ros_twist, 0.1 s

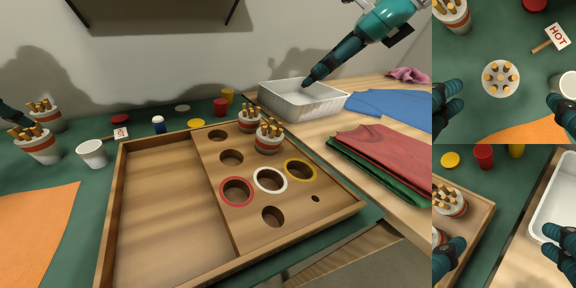R 455 -369 167, 46 27 -85, 50 -87 -1, 79, tips 0 -49 146, 12 48 147, -12 48 147. L 549 265 128, 36 -18 -92, -41 -91 1, 87, tips 0 54 146, 12 -51 147, -12 -51 147. Base. Head -20 40. Camera 188 -29 271, 72 -26 -64, -34 -94 0

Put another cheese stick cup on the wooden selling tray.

right_twist: {linear: {x: 0.000, y: 0.000, z: 0.000}, angular: {x: 0.00, y: 0.00, z: 0.00}}
right_gripper: {position: 0.080}
right_thumb: {thumb_x: 0.000, thumb_y: 0.000, thumb_z: 0.000}
right_index: {index_x: 0.000, index_y: 0.000, index_z: 0.000}
right_middle: {middle_x: 0.000, middle_y: 0.000, middle_z: 0.000}
left_twist: {linear: {x: 0.002, y: 0.002, z: -0.005}, angular: {x: 0.00, y: 0.00, z: 0.00}}
left_gripper: {position: 0.072}
left_thumb: {thumb_x: 0.000, thumb_y: 0.000, thumb_z: 0.000}
left_index: {index_x: 0.000, index_y: -0.021, index_z: -0.002}
left_middle: {middle_x: 0.000, middle_y: -0.021, middle_z: -0.002}
cmd_vel: {linear: {x: 0.000, y: 0.000}, angular: {z: 0.00}}
head: {pan: 0.00, tilt: 0.00}
